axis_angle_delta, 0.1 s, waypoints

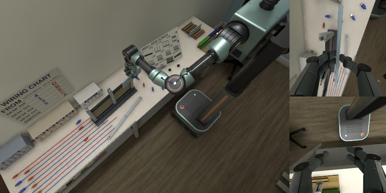R 130 -256 84, -5 4 -100, 2 100 4, 45, tips 0 -31 145, 12 30 146, -12 30 146. L 434 574 317, 4 5 -100, -99 -13 -5, 2, tips 0 10 145, 12 -9 146, -12 -9 146. Base. Camera -88 930 1271, 32 -30 -90, -68 -73 0

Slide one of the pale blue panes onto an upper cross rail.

right position: 0.0 0.0 0.0; gripper: 4.5; thumb: 0.0 0.0 0.0; index: 0.0 0.0 0.0; middle: 0.0 0.0 0.0
left position: 1.2 4.6 2.6; rotation: 0.12 0.14 0.98 1.7; gripper: 0.0; thumb: 0.0 -1.8 -0.9; index: 0.0 1.4 -0.6; middle: 0.0 1.3 -0.6
base: 0.0 -0.1 0.0
